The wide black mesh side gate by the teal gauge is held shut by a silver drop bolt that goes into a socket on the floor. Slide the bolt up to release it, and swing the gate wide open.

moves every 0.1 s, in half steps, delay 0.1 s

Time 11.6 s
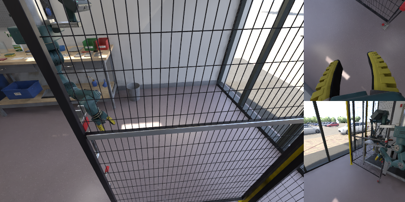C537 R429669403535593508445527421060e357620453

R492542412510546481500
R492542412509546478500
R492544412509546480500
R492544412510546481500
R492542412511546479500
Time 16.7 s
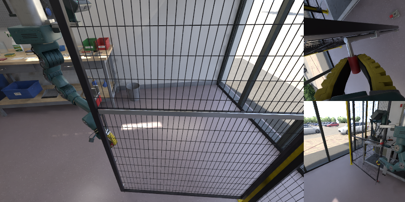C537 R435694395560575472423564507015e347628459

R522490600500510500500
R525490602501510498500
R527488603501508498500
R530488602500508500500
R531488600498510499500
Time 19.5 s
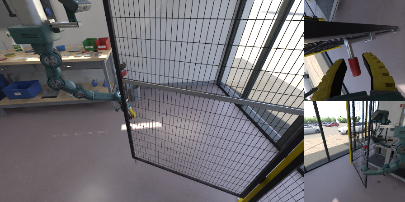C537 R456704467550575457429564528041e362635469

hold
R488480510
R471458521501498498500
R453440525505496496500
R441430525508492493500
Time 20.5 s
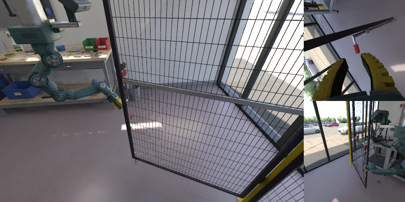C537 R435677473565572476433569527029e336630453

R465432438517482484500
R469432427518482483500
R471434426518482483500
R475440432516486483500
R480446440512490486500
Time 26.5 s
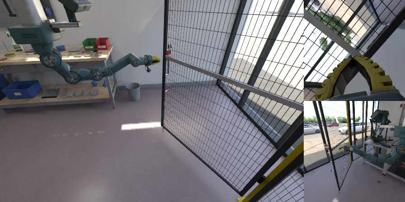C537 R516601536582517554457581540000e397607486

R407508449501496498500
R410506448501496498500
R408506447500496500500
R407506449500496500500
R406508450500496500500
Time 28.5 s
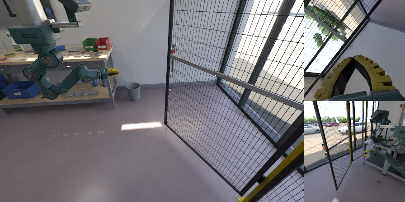C537 R436607492577517562453581536000e322627456

B503500498
B508500494
B515500489
B522500485
B529501482
B535501478
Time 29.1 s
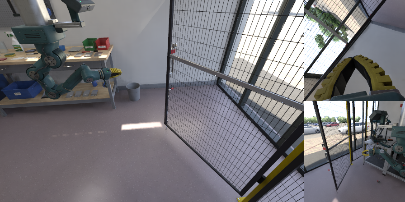C537 R441607490578517560454581537000e328627457

B540501474
B545503470
B550505467
B554506465
B558508462
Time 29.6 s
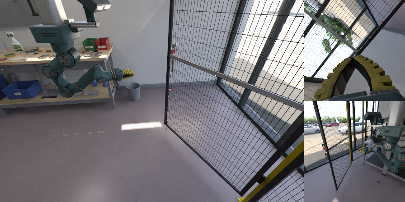C537 R468607482584517551458581542000e351627462

B562510460
B565513458
B566516457
B567518456
B567520455
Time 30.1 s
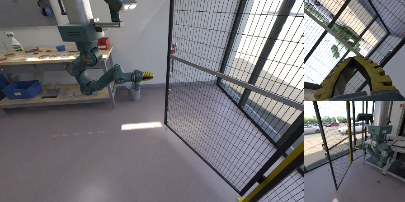C537 R506607471591517538465581548000e386627469

B567522455
B566525456
B564528457
B561528457
B558528458
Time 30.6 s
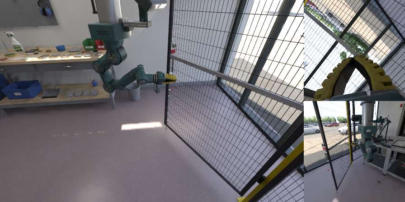C537 R544607458596517521474581553000e426627476

B553530461
B549530463
B545528466
B540526469
B535525472
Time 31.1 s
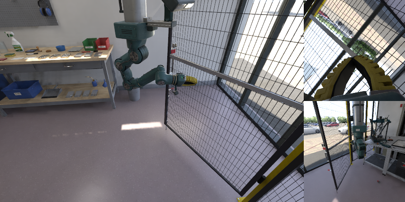C537 R575607446598517507482581556000e461627483

B530523475
B525519479
B520516483
B515513487
B510509491
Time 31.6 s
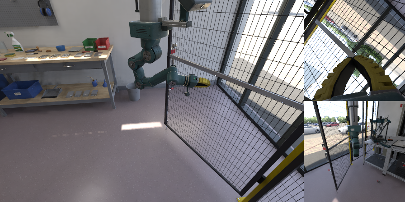C537 R592607440599517498488581558000e481627486

B505504495
hold
hold
hold
hold
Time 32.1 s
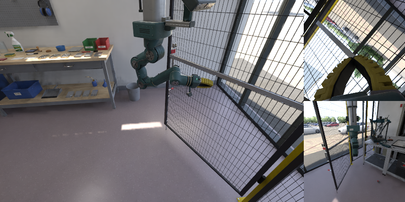C537 R594607438598517496489581558000e485627487

hold
R518492521500492500500
R537484545500482500500
R551476558500478500500
R555476563500476500500
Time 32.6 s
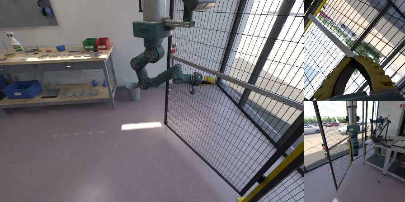C537 R600605445598517504484581557000e487627484

R546478554500478500500
R535484541500482500500
R527492530
R525496520
R525500520
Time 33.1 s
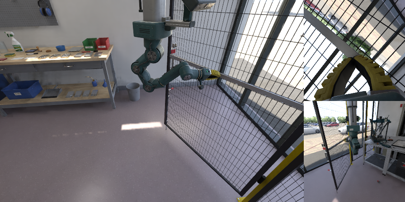C537 R611601457597517519475581554000e496628477

R529500522
R533500527500502500500
R545500535
R551500541
R554500540501502498500
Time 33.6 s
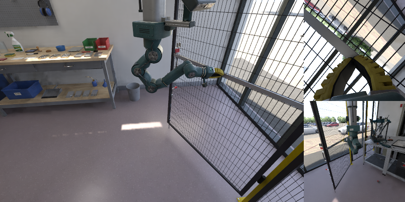C537 R620600463597518517476581554000e501628475

R555500538
R557500537501502498500
R561498535500504500500
R564500534500504500500
R566500533
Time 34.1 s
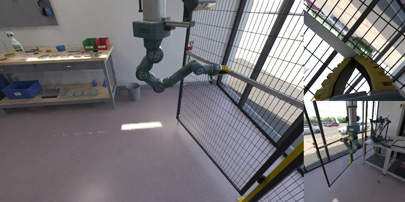C537 R636601473597517515477581554000e514628475

R567500531501502498500
R568500529500504500500
R567500527
R569500523500502500500
R568500520
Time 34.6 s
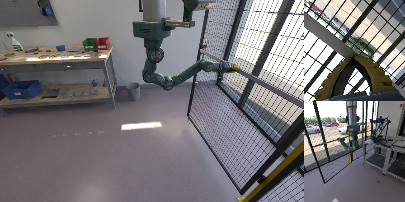C537 R653600481598517513479581555000e530625478

R569500519500504500500
R569500516
R568500513501504498500
R567500510
R564502507500502500500
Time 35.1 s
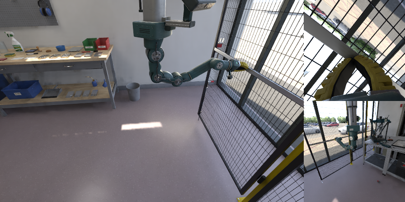C537 R674600486598517510481581556000e546619482

R562502506500504500500
R557500503
R554500501500502500500
R551500498
R549502497500502500500
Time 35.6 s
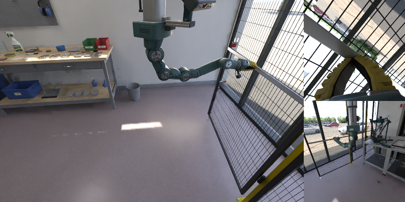C537 R689600488598517508482581556000e560610485

R546502495
R543502496500502500500
R539500496
R534500495500502500500
R532502494
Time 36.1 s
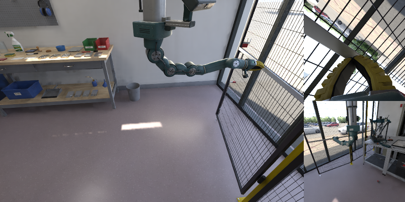C537 R702600488598517506483581556000e571601486

R525502495500502500500
R500496496
R469496495500502500540
R437494496500500500540
R419488495500500500540
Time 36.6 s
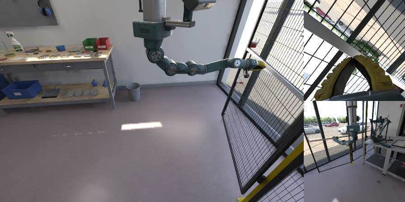C537 R701600486598517505484581557006e572599486

R412484496500500500540
R412484496500500500540
R410484495500500500540
R414484495500500500540
R430486495
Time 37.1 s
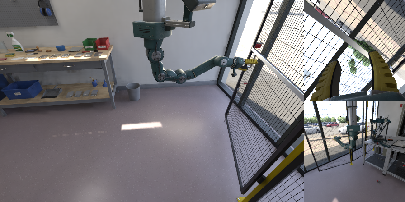C537 R677595485598516505483581557072e553615484

R452490497
R476496499
hold
hold
hold
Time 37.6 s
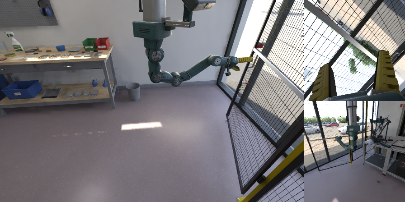C537 R668594485598516505483581557092e545619483

hold
hold
hold
hold
hold
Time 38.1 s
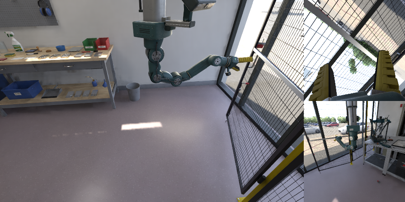C537 R668594485598516505483581557092e545619483

hold
hold
hold
hold
hold
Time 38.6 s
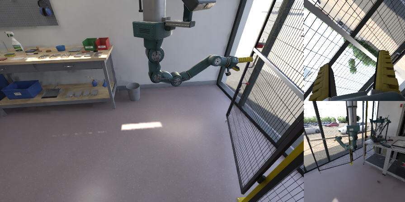C537 R668594485598516505483581557092e545619483

done
